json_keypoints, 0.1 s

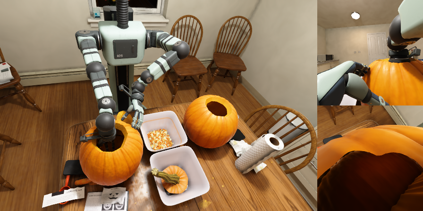R 689 -187 136, 60 -3 -80, -80 5 -60, 22, tips 39 71 68, 18 83 105, 4 129 86, -10 84 102. L 606 -81 227, 55 -64 -53, -83 -35 -44, 81, tips 13 10 103, 18 -89 104, 3 -90 105, -11 -90 102. Camera 1037 -161 843, -60 30 -74, 31 94 13
{"right": {"points": [617.3, -183.9, 232.3, 706.0, -188.0, 148.9, 672.2, -186.0, 123.6], "thumb": [39.3, 71.0, 67.8], "index": [17.7, 83.2, 105.3], "middle": [3.7, 128.7, 85.8], "ring": [-10.5, 83.7, 102.3]}, "left": {"points": [539.4, -3.4, 290.7, 564.1, -98.4, 205.3, 647.4, -63.1, 249.4], "thumb": [12.6, 10.4, 103.3], "index": [17.7, -89.0, 104.3], "middle": [2.9, -89.9, 105.0], "ring": [-10.6, -90.1, 102.1]}}

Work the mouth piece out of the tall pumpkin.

{"right": {"points": [612.0, -181.1, 229.4, 698.0, -196.8, 144.4, 663.8, -191.5, 119.5], "thumb": [38.8, 71.5, 68.6], "index": [17.7, 83.3, 105.5], "middle": [3.7, 128.7, 86.1], "ring": [-10.6, 83.9, 102.2]}, "left": {"points": [535.0, -3.5, 288.8, 559.8, -99.1, 204.0, 642.9, -64.3, 248.8], "thumb": [12.6, 10.3, 103.3], "middle": [2.6, -87.4, 105.4]}}
